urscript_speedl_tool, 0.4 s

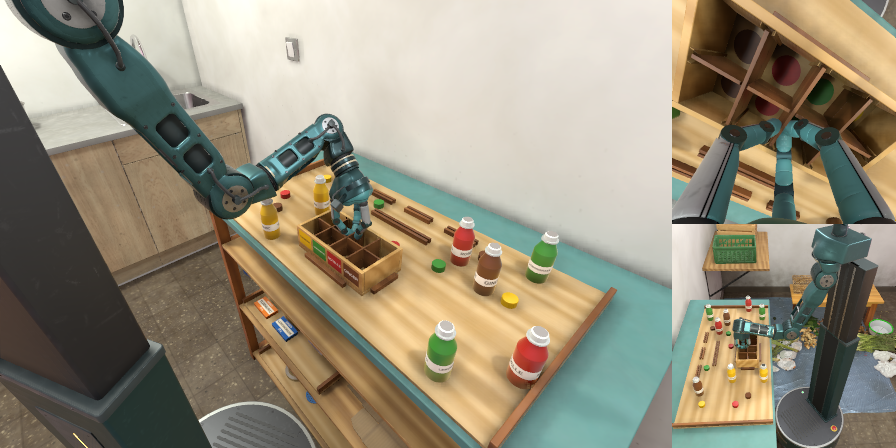R 24 504 695, 5 100 -6, -64 8 77, 0, tips 0 -12 153, 6 3 152, -5 3 151. Base. Camera 577, -2 57 82, 100 4 0

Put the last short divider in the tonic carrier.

speedl(in_tool([0.001, 0.000, -0.005, 0.00, 0.02, 0.00]), a=5)
rq_move(255)
set_thumb([0.000, -0.043, 0.022])
set_index([0.047, 0.026, 0.032])
set_middle([-0.044, 0.023, 0.029])
set_base([0.000, 0.000, 0.000])
